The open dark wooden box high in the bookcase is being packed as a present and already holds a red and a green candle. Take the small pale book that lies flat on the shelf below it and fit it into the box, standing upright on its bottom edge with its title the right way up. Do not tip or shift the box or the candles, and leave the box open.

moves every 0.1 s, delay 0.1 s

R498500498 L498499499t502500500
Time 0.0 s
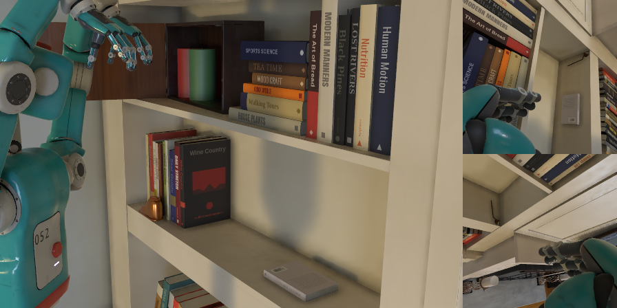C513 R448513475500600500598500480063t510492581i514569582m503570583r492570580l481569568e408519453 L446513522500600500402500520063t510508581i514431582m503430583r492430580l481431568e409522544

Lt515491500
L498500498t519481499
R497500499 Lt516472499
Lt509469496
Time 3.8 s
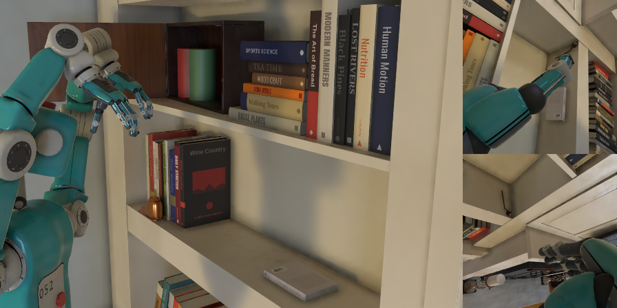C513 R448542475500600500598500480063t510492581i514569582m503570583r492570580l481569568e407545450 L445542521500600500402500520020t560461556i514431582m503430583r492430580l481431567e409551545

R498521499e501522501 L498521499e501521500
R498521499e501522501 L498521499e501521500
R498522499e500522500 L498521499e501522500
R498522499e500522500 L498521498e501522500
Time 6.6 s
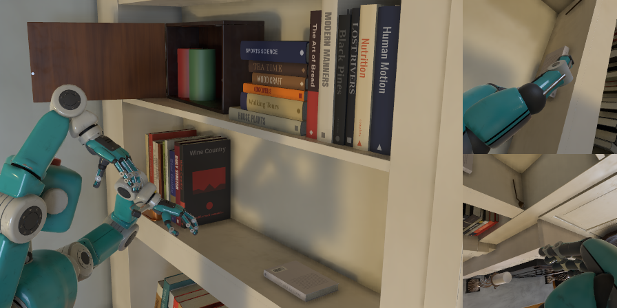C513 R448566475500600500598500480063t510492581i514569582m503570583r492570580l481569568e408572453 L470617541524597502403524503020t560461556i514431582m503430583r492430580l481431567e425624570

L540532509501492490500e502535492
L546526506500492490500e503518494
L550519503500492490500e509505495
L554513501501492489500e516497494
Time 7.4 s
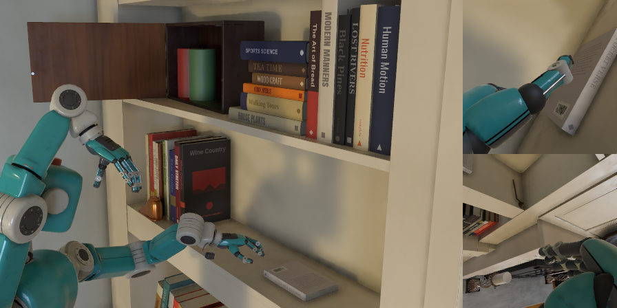C513 R448566475500600500598500480063t510492581i514569582m503570583r492570580l481569568e408572453 L511634545548587510414549482020t560461556i514431582m503430583r492430580l481431567e437640562

L524502498501496495500
L511501500501498497500
hold
hold
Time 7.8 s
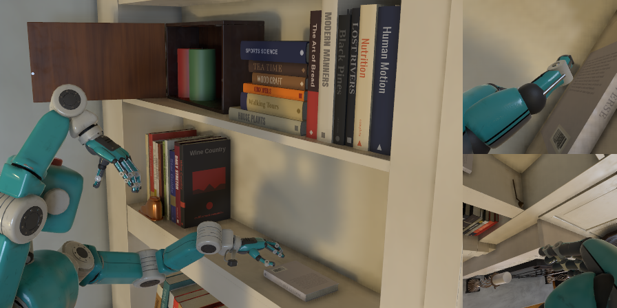C513 R448566475500600500598500480063t510492581i514569582m503570583r492570580l481569568e408572453 L521635545553584514419554480020t560461556i514431582m503430583r492430580l481431567e445643554

hold
hold
hold
hold
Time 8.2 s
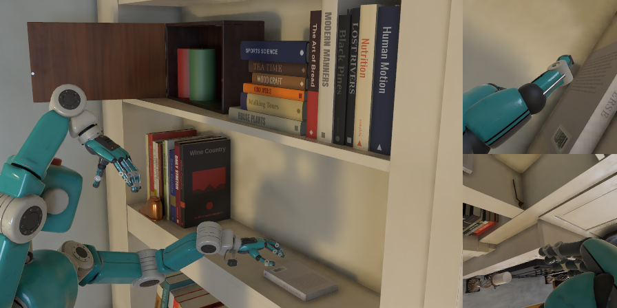C513 R448566475500600500598500480063t510492581i514569582m503570583r492570580l481569568e408572453 L521635545553584514419555480020t560461556i514431582m503430583r492430580l481431567e445643554

hold
L498498500
hold
hold
hold
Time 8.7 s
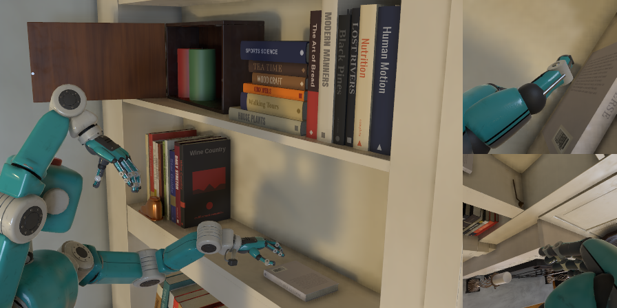C513 R447566475500600500598500480063t510492581i514569582m503570583r492570580l481569568e408572453 L521634545553584514419555480020t560461556i514431582m503430583r492430580l481431567e445642554

L507502500499500500500
L517505502498500499500
L527508505498500499500
L534510507497500499500
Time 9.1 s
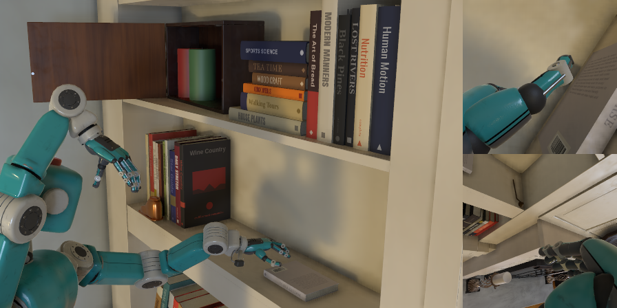C513 R447566475500600500598500480063t510492581i514569582m503570583r492570580l481569568e408572453 L526636546553584512419555479020t560461556i514431582m503430583r492430580l481431567e447642552

L537512507497500499500
L535513506497500499500
L523516504
L511517501
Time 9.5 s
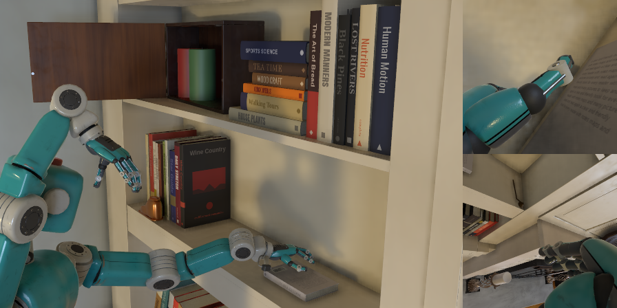C513 R448566475500600500598500480063t510492581i514569582m503570583r492570580l481569568e408572453 L540641549554584509419554476020t560461556i514431582m503430583r492430580l481431567e455638543

L503516500
L500513500
L498508499
Lt497499501
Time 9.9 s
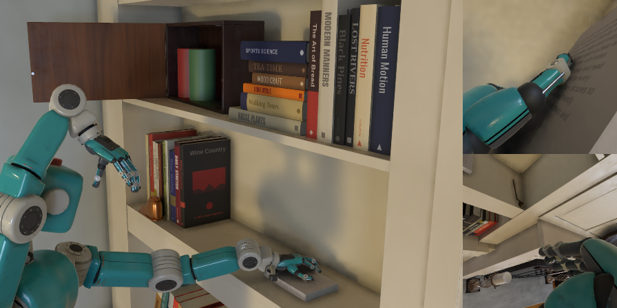C513 R447565475500600500598500480063t510492581i514569582m503570583r492570580l481569568e408572453 L544648550554584508420555476020t561460554i514429582m503430583r492430580l481431567e458637539

Lt497503503
Lt498508505
Lt498511506
L493502496t498513507
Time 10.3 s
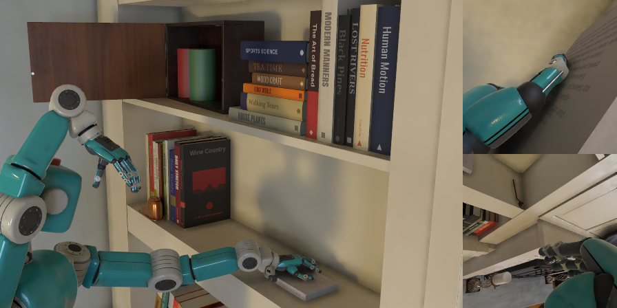C513 R447566475500600500598500480063t510492581i514569582m503570583r492570580l481569568e408572453 L544648550554583508420555476019t558459554i514428581m503430583r492430580l481431567e458636538

L484502490501502500500t498514507
L476502484501504500500
L470503480502504500500t499498501
L467503478502504500500t495494500
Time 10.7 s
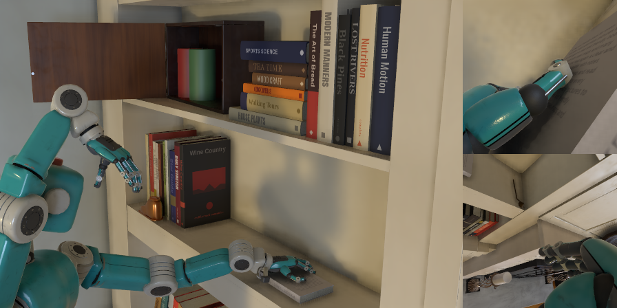C513 R448566475500600500598500480063t510492581i514569582m503570583r492570580l481569568e408572453 L539647546555583505419554478021t555460554i513427581m503430583r492430580l481431567e454642543

L467503477502505500500t493493499
L471502480502505500500t492494500
L475501483501504501500t496498501
L482498488t502503503
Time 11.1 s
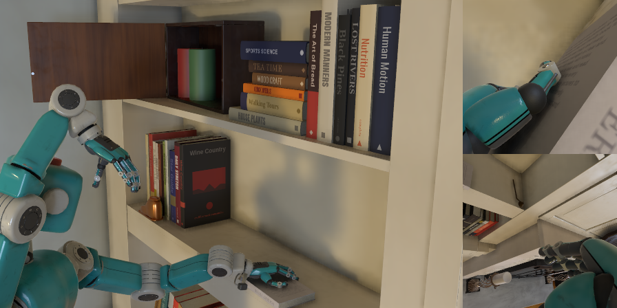C513 R447565475500600500598500480063t510492581i514569582m503570583r492570580l481569568e408572453 L527648538555583504418555483015t549452553i513425580m503430583r492430580l481431567e446649549

L491492493
L494482495501500499500t512509502e503491503
L492471494501500498500e505489502
L482469488503498495500t507505500e503493501
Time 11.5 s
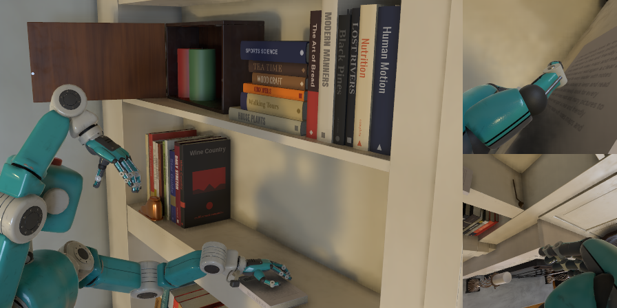C513 R448566475500600500598500480063t510492581i514569582m503570583r492570580l481569568e408572453 L524643535556583503418555484018t556458556i514430582m503430583r492430580l481431567e445649550

L469475477504496492500t503502500
L460481471505495490500t501500500
L459484470505494490500
L465487474505495491500
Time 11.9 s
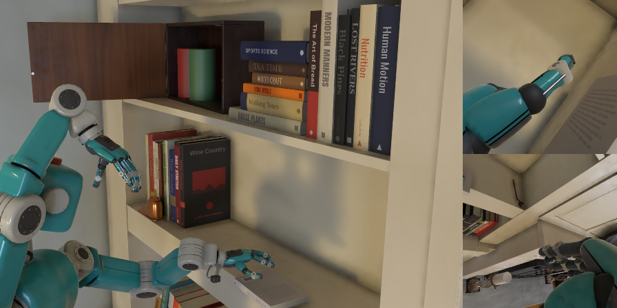C513 R447566475500600500598500480063t510492581i514569582m503570583r492570580l481569568e408571452 L512633526564576512426565484021t561461556i514430582m503430583r492430580l481431567e445648551

L475491481504497493500t499500500
L485494488502498496500
L492497495
hold
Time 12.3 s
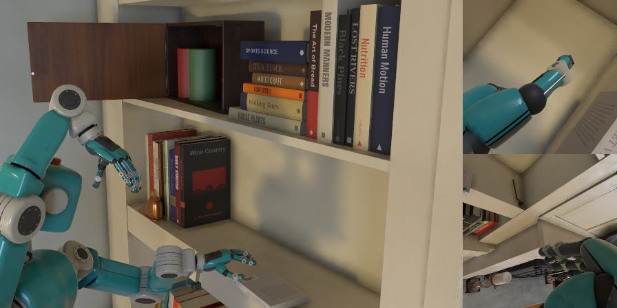C513 R448566475500600500598500480063t510492581i514569582m503570583r492570580l481569568e408571453 L504630519569570518432572483021t560461556i514430582m503430583r492430580l481431567e446651548

hold
hold
L497501497502498497500t498506507i500504501m500506500r500506500l501503502
L496504496504497494500t487516517i500508502m500501500l501504503
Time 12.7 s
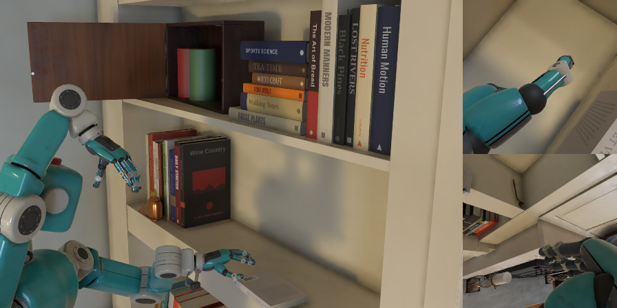C513 R447566475500600500598500480063t510492581i514569582m503570583r492570580l481569568e408571453 L503630520570569518433572483021t560461556i514430582m503430583r492430580l481431567e446651547

L494507496505495491500t473515521i500508502m500504500
L493509496506493488500t453530519i500504500m500505500r500505500l501506503
L492510496507492487500m500505500r500505500l501505502
L493511496508493486500m500505500r500505500l500501501
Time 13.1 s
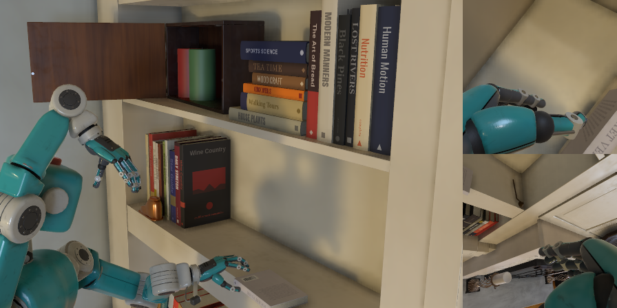C513 R448566475500600500598500480063t510492581i514569582m503570583r492570580l481569568e408571452 L502633519577557530445582484039t526486582i514439584m503436583r492437580l481437570e444654547

L496511497508493486500t491508499i500502499m500505500r500503500l500502501
L500512499507492486500
L504514501507492486500t499501500i500503500
L507515502507492486500t500494500i500504500m500503500e499505496
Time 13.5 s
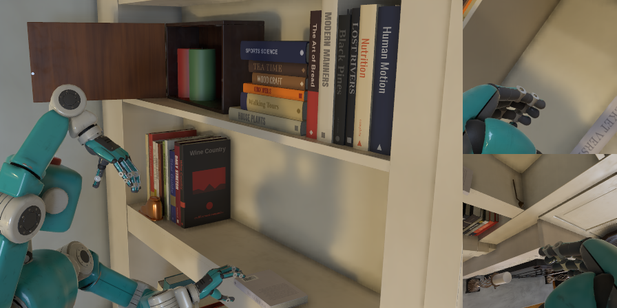C513 R447566475500600500598500480063t510492581i514569582m503570583r492570580l481569568e408571453 L501637518582540542461591488047t510498582i514441583m503441583r492441580l481440572e441658545

L511514505507493487500t501478498i500512500m500506499
L514512507506494489500t500495500i500503500m500501500
L517508509504496493500t500505500i500497500m500498500
L518504510
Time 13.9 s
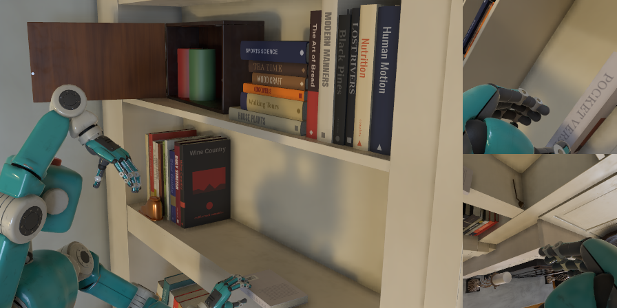C513 R448566475500600500598500480063t510492581i514569582m503570583r492570580l481569568e408572453 L507643521582519554481598495030t510486582i514448583m503445582r492441580l481440572e441660543

L516501510
L512500508
L506499504
hold
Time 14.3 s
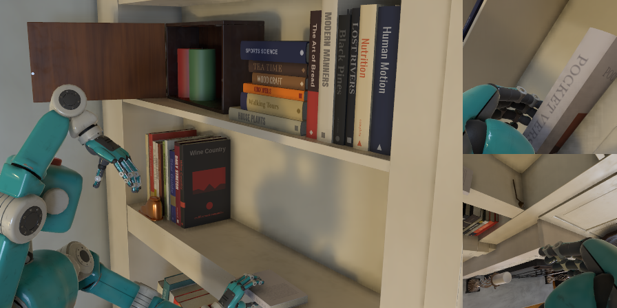C513 R448566475500600500598500480063t510492581i514569582m503570583r492570580l481569568e408571453 L514644526582517555482598496043t510496582i514442583m503443583r492441580l481440572e442659543

hold
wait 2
Lt500497500i500505500m500505500r500505500
Lt501487500i500513500m500511501r500513500
Lt502479500i501511501m500511501r499512501
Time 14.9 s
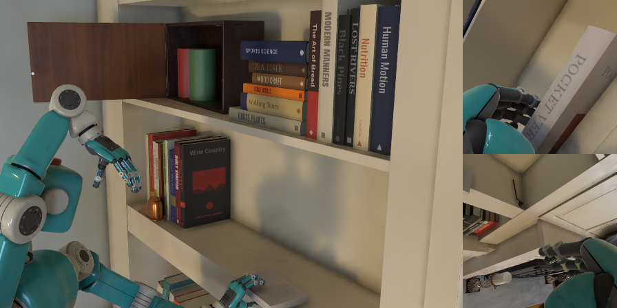C513 R448566475500600500598500480063t510492581i514569582m503570583r492570580l481569568e408571453 L514644526582518555482598496040t510495583i514445583m503445583r492444580l481440572e443659543

Li501510501m500510500r500511500
Li500511499r500508500
Lt501488497i499513497
Lt501483495i499515495m500503499
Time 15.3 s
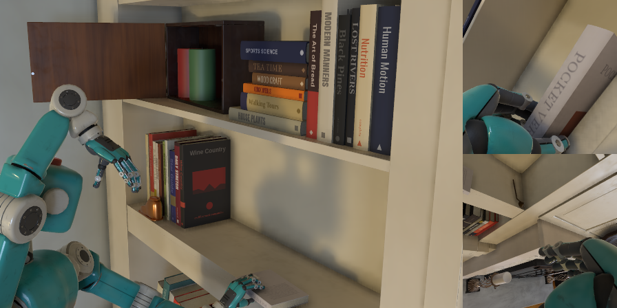C513 R448566475500600500598500480063t510492581i514569582m503570583r492570580l481569568e408571453 L514644526582518555482598496015t512481584i515456584m503456583r492457581l481440572e443659543

Lt501478492i499516494m500502499r500503499
Lt500476491r501505498
Lt500473489m500503499r501506497
Lt499471488r501507497
Lt498469486m500504499
hold
R498499498e502499500 L498498499
R498495499e501495500 L498495499e499498496
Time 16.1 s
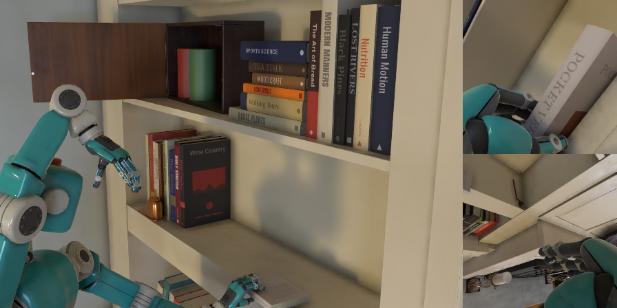C513 R448566475500600500598500480063t510492581i514569582m503570583r492570580l481569568e408571453 L514644526582517555482598496013t511479584i516457584m502456583r492458580l481440572e443659543

R497490499e501490500 L498489499e497496494
R497485499e502485500 L498483499e497492493
R497480498e503482503 L498478499e497487494
R498475498e504482512 L498474499t496492497m500501499r500503499e498484494
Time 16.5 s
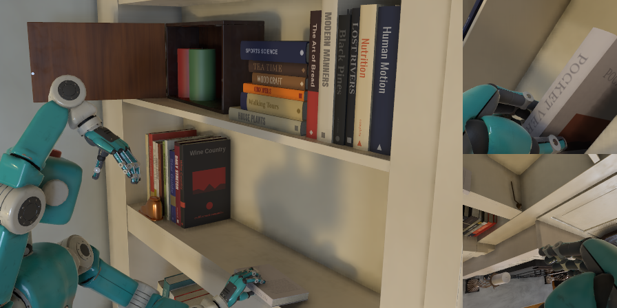C513 R447561475500600500598500480063t510492581i514569582m503570583r492570580l481569568e408567453 L514639526582518555482598496013t509479584i516457584m502456583r492457581l481440572e441657541

R498472499e503482515 L498471499t497488495m500502499r500505499e499482494
R498473500e503480508 L498472499t498485493m500503498r500508498e499481495
R498475499e502478502 L498474499t502479493i498512495m500502500r500510497e499480495
R498477498e502477499 L498476499501500499500t506472490i498511494m500500501r501512496e499480496
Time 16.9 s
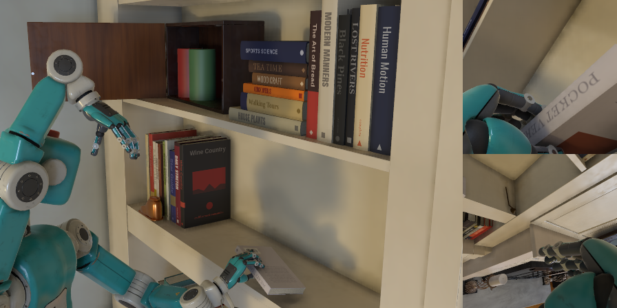C513 R447550475500600500598500480063t510492581i514569582m503570583r492570580l481569568e408559457 L514628526582518555482598495013t504484583i516463582m502458582r491457581l481440572e440650539

R498477498e502477498 L498476498t508468489i497512494m500499501r502513495e499480496
R498476498e502478500 L498475498e500479496
R498476498e502478500 L498474499e500479496
R497476499e502478500 L497475500e499479496
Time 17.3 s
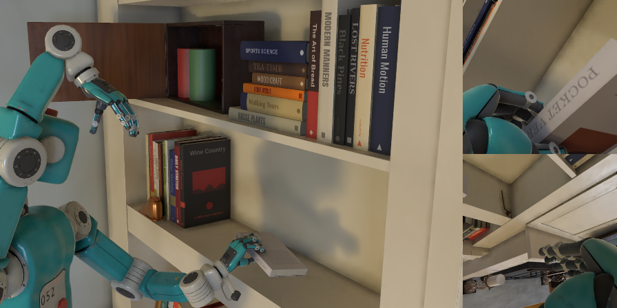C513 R448540474500600500598500480063t510492581i514569582m503570583r492570580l481569568e408549457 L514618525582517555482598496013t506484584i518463582m502458583r492459581l481440572e439641537

R498477499e502477498 L497476499e499479496
R498476499e502478499 L498475499e500479496
R498477499e502477499 L498476499e500479496
R497476499e502477499 L498476499e500479496
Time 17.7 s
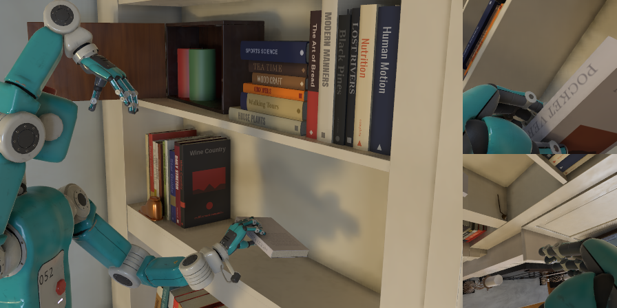C513 R448530475500600500598500480063t510492581i514569582m503570583r492570580l481569568e408539457 L514608526582517555482598496013t507484584i518463582m502457583r492459581l481440572e438632536

R497476498e502478500 L498475498t502483495r499501499e500479496
R498476498e502478500 L498474499t504475491r499501498e500479495
R498476499e502478499 L498475499t505472489r498501498e500479495
R497477499e502477497 L498476499t508467487r499504497e500479495
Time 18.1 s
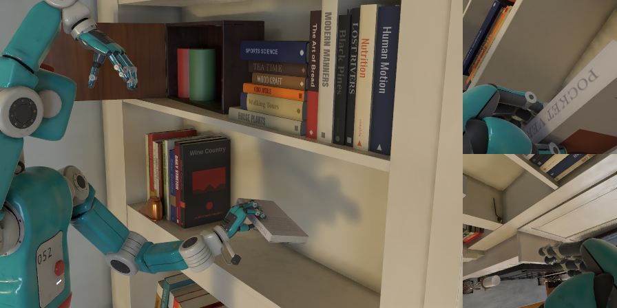C513 R448520475500600500598500480063t510492581i514569582m503570583r492570580l481569568e408529457 L514598526582517555482598496013t506483583i518463582m502457583r491456581l481440572e438624534

R497480498e502475490 L497479499t509467486r500508497e499480495
R498486498e500477485 L497484498t510467486r501509497e498483495
R498491498e501486491 L498490498e499490495
Re502496499 L498495499e500497495
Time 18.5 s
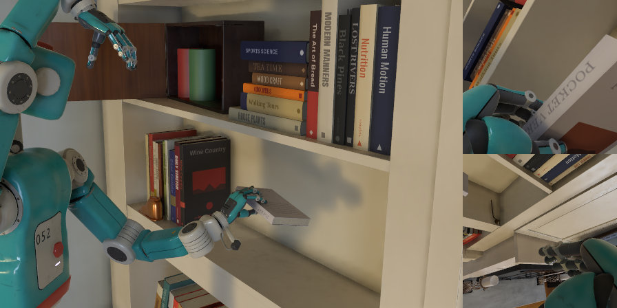C513 R448512475500600500598500480063t510492581i514569582m503570583r492570580l481569568e408519453 L514591526582517555482598496013t509481584i519460583m502457583r490457580l481441572e436616532

hold
hold
hold
hold
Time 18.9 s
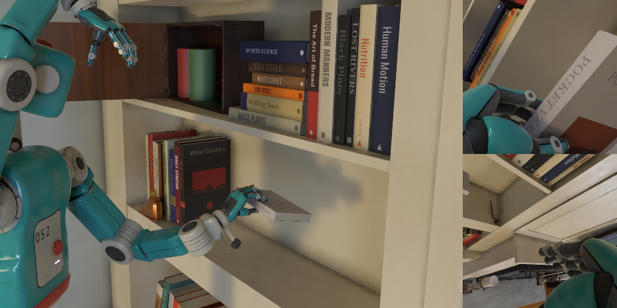C513 R448512475500600500598500480063t510492581i514569582m503570583r492570580l481569568e408518453 L514590526582517555482598496013t510481584i519460583m502457583r490458580l481441572e436615531

L497497498
L494496497497499497500
L491495497494499494500
L488494496490499491500
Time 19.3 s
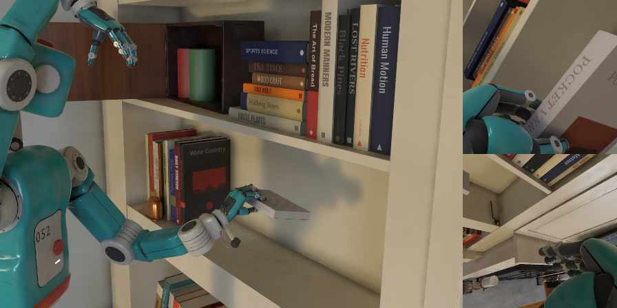C513 R448512475500600500598500480063t510492581i514569582m503570583r492570580l481569568e408518453 L513590526582517555485599493013t510481584i519460583m502457583r490458580l481441572e436615531

L486492496487499488500
L485491496486499487500
L485491496486499487500
L485491496486498487500
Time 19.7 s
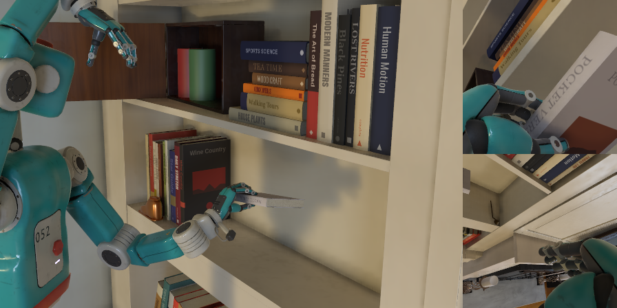C513 R448512475500600500598500480063t510492581i514569582m503570583r492570580l481569568e408518453 L508587524584513553501597475013t510481584i519459583m502457583r490458580l481441572e435617528

L485491496486498486500
L485491496486499486500
L485491496485499487500e504498493
L485491496485498487500e507497496
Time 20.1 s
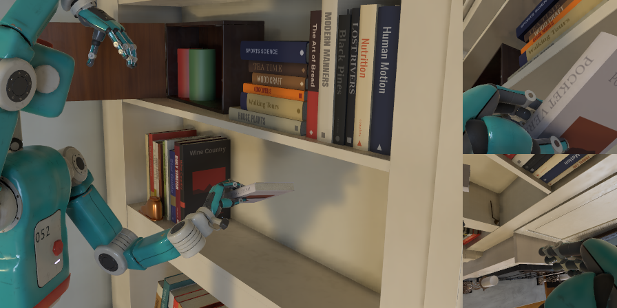C513 R448512475500600500598500480063t510492581i514569582m503570583r492570580l481569568e408518453 L503584523584507553520588456013t510481584i519459583m502457583r490458580l481441572e435618523

L485491496486498487500e508496497
L485492496486498487500e508496497
L485492496486499487500e507496494
L485491496486499486500e508495494
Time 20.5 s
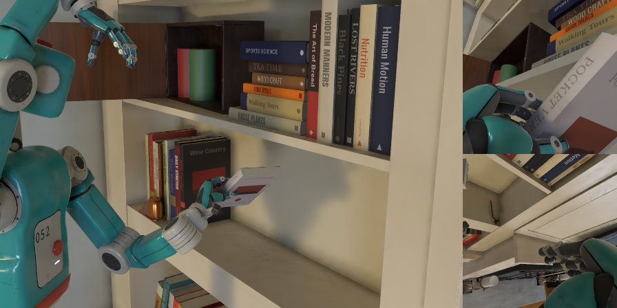C513 R448512475500600500598500480063t510492581i514569582m503570583r492570580l481569568e408518454 L498580522584503554536571440013t510481584i519459583m502457583r490458580l481441572e437616522

L485490496486498486500e508495494
L484488497486498487500e507495491
L483485499486499487500e506496489
L482478503485500487500e507495490
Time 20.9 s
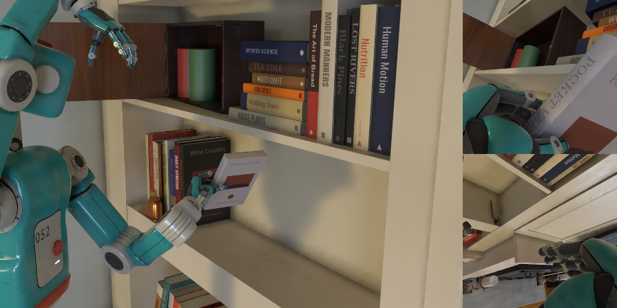C513 R448512475500600500598500480063t510492581i514569582m503570583r492570580l481569568e408518453 L492576521583498556549549428013t510481584i519459583m502457583r490458580l481441572e439615519

L481469508485501487500
R497500499 L480460514487502489500
L479454518488502490500
L480451521490502491500
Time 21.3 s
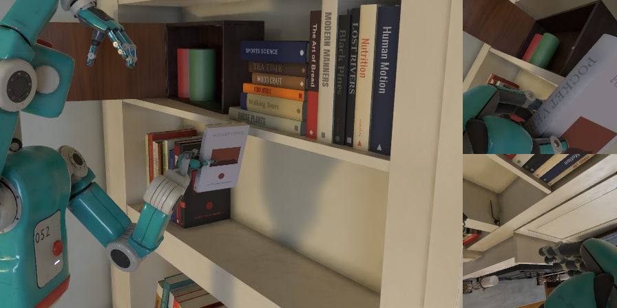C513 R448512475500600500598500480063t510492581i514569582m503570583r492570580l481569568e408518454 L485563525583495555554525420013t510481584i519459583m502457583r490458580l481441572e443612515

L482450522492503493500
L483450522493503494500e527463497
L482450522493504494500e527457499
L481451525494504494500
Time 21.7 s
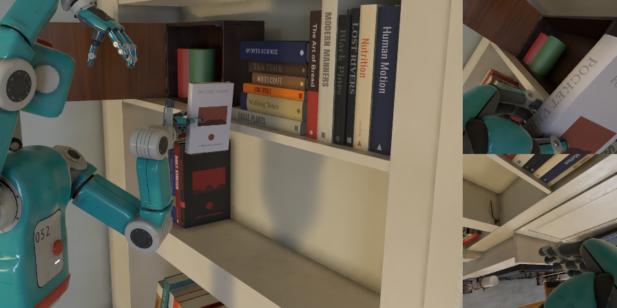C513 R448512475500600500598500480063t510492581i514569582m503570583r492570580l481569568e408518453 L478542534585494552552509415013t510481584i519459583m502457583r490458579l481441572e454600512

L481455529494506495500
L480462537495508496500
L479471544496511496500
L480481550497514497500
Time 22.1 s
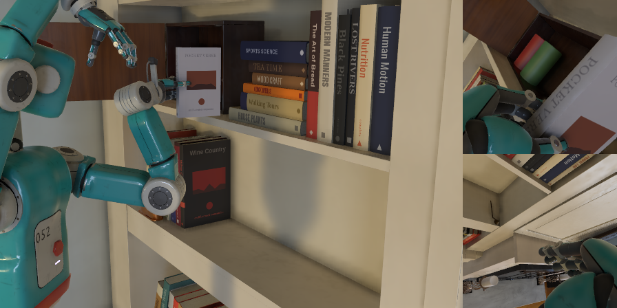C513 R448512475500600500598500480063t510492581i514569582m503570583r492570580l481569568e408518454 L471525548590493544544499410013t510481584i519459583m502457583r490458579l481441572e462580514

L481490553499516499500
L482497554500516499500
L483500555500517499500
L483501555500517500500
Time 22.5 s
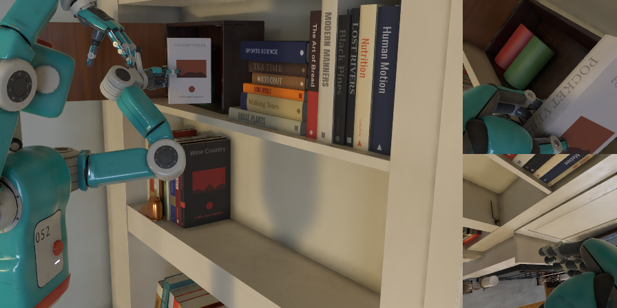C513 R447512475500600500598500480063t510492581i514569582m503570583r492570580l481569568e408518454 L464522570597491522522496403013t510481584i519459583m502457583r490458579l481441572e462566524

L483500554500517500500
L484500552500516500500
L485500548500515500500
L488501537500512500500
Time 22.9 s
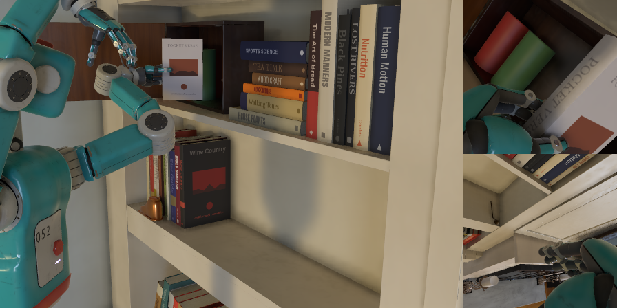C513 R448512475500600500598500480063t510492581i514569582m503570583r492570580l481569568e408518453 L458522593600491498498496400013t510481584i519459583m502457583r490458579l481441572e455554542

L492500524500508500500
L496500511500504500500
hold
hold
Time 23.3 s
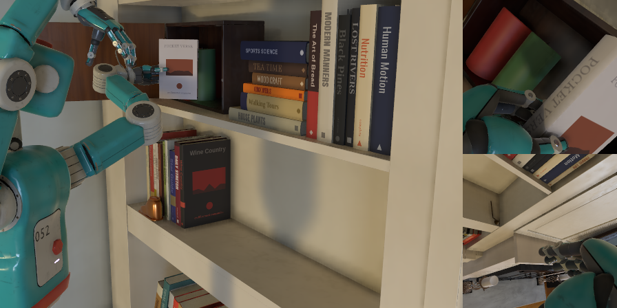C513 R447512475500600500598500480063t510492581i514569582m503570583r492570580l481569568e408518453 L455523602599491488488496401013t510481584i519459583m502457583r490458579l481441572e447550551

hold
hold
hold
hold
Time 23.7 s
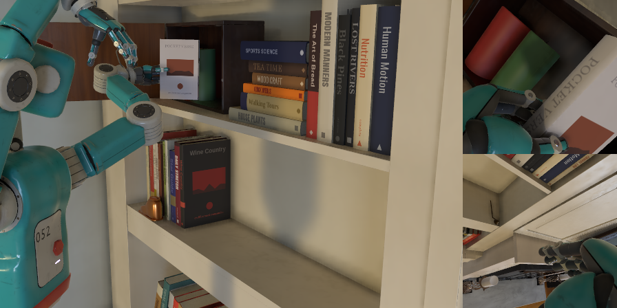C513 R448512474500600500598500480063t510492581i514569582m503570583r492570580l481569568e408518453 L456523601599492488488496401013t510481584i519459583m502457583r490458579l481441572e447550551

L496498500
L496498499
hold
hold
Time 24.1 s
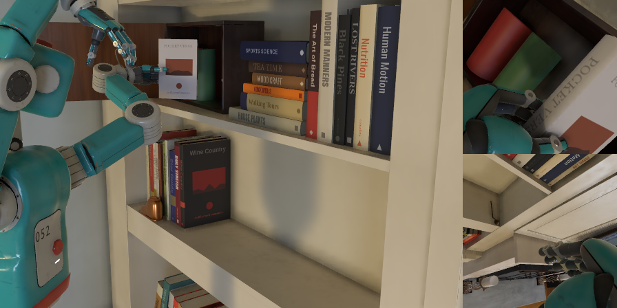C513 R447512475500600500598500480063t510492581i514569582m503570583r492570580l481569568e408518453 L455522602599491488488496401013t510481584i519459583m502457583r490458579l481441572e446550552

hold
hold
L509501504500501499500
L520502509501502499500
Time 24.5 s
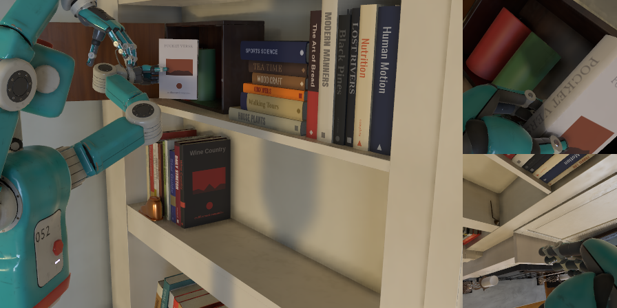C513 R448512475500600500598500480063t510492581i514569582m503570583r492570580l481569568e408518453 L455522602599491488488496401013t510481584i519459583m502457583r490458579l481441572e446550552

L527503512502503499500
L529503513502503499500
L529503513501502498500
L527502512501501498500
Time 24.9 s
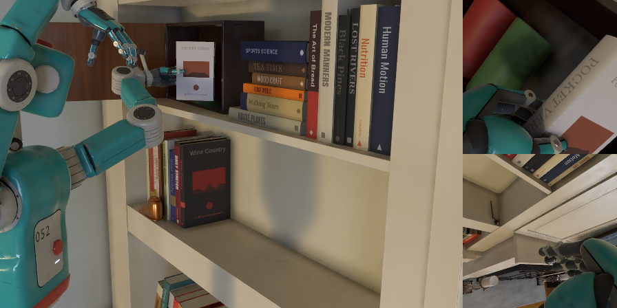C513 R448512475500600500598500480063t510492581i514569582m503570583r492570580l481569568e408518453 L468524608598491484483498401013t510481584i519459583m502457583r490458579l481441572e447552552

L525501512
L523500512
L522500511
L520502510500500500500
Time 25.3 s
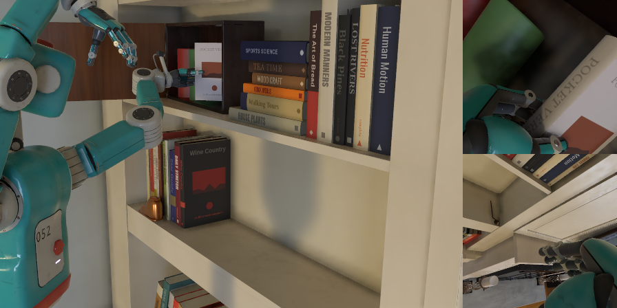C513 R448512475500600500598500480063t510492581i514569582m503570583r492570580l481569568e408518453 L479525614598490483483499402013t510481584i519459583m502457583r490458579l481441572e446553554

L515505507
L508507503
L502508500
L498507498
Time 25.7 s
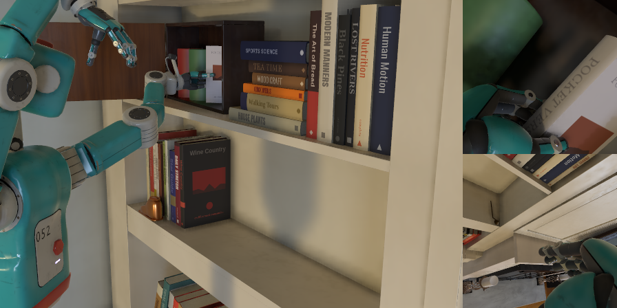C513 R448512475500600500598500480063t510492581i514569582m503570583r492570580l481569568e408518453 L486527618598490483483499402013t510481584i519459583m502457583r490458579l481441572e443553557

L497504497
hold
hold
hold
